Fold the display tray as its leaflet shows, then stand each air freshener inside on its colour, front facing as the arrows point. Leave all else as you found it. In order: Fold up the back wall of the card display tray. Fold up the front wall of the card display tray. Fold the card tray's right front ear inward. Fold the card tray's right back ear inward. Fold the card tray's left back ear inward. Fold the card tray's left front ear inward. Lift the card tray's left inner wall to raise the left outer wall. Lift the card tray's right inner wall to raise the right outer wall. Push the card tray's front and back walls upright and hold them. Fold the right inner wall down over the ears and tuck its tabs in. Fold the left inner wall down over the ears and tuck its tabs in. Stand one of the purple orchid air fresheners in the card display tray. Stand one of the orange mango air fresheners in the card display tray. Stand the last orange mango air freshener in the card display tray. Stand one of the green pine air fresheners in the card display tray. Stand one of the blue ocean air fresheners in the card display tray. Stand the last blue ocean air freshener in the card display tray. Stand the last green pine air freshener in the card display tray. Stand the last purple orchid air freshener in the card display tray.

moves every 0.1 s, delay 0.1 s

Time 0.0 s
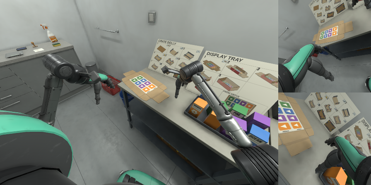C543 R556595355500600501537499593096t515488623i521606624m504606625r487607622l472604602e577577258 L455577331500600499463499407096t515512623i521394624m504394625r487393622l472396602e408590267 E522538

hold
B500502499
B500506498
B501512495
B501519492
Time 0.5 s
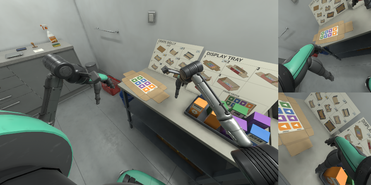C542 R556595355500600501537499593096t515488623i521606624m504606625r487607622l472604602e576577258 L455577331499600499463499407096t515512623i521394624m504394625r487393622l472396602e407590268 E522538

B502526490
R498500501 B502532488
B502537486
B502542483
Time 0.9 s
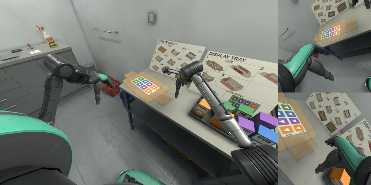C543 R556595355500600501537499593096t515488623i521606624m504606625r487607622l472604602e576577258 L455577331499600499463499407096t515512623i521394624m504394625r487393622l472396602e408590267 E522538

B503547481
B504551479
B504555478
B504558477
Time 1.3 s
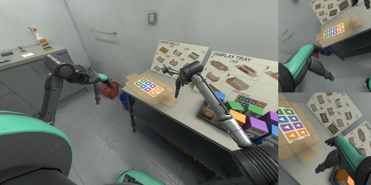C542 R556595355500600501537499593096t515488623i521606624m504606625r487607622l472604602e576577258 L455577331499600499463499407096t515512623i521394624m504394625r487393622l472396602e408590267 E522538

B504560476
B505562475
B505564475
B505565475
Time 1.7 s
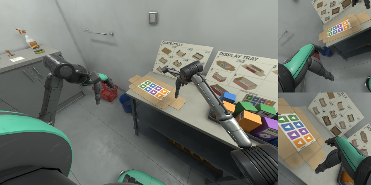C542 R556594355500600501537499593096t515488623i521606624m504606625r487607622l472604602e576577258 L455577331500600499463499407096t515512623i521394624m504394625r487393622l472396602e408590268 E522538

B504565475
B504564474
B505563475
B505561476
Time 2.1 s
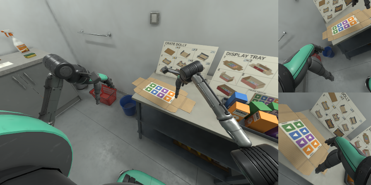C542 R556594355500600501537499593096t515488623i521606624m504606625r487607622l472604602e577577258 L455577331500600499463499407096t515512623i521394624m504394625r487393622l472396602e408590267 E522538

B504558477
B503555478
B503551480
B503547481
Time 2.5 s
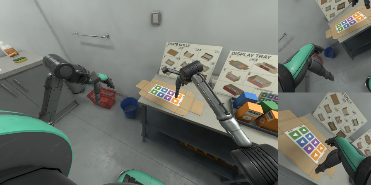C543 R556595355500600501537499593096t515488623i521606624m504606625r487607622l472604602e577577257 L455577331500600499463499407096t515512623i521394624m504394625r487393622l472396602e408590267 E522538

B503542483
B503537485
B502531488
B501525490
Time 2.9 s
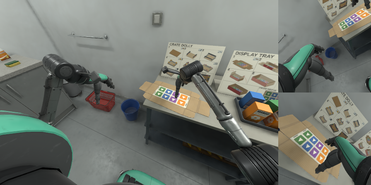C543 R556595355500600501537499593096t515488623i521606624m504606625r487607622l472604602e577577257 L455577331500600499463499407096t515512623i521394624m504394625r487393622l472396602e408590267 E522538

B501519492
B501513495
B501506498
hold
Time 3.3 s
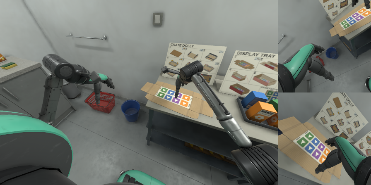C543 R556595355500600501537499593096t515488623i521606624m504606625r487607622l472604602e577577257 L455577331500600499463499407096t515512623i521394624m504394625r487393622l472396602e408590267 E522538

hold
hold
hold
hold
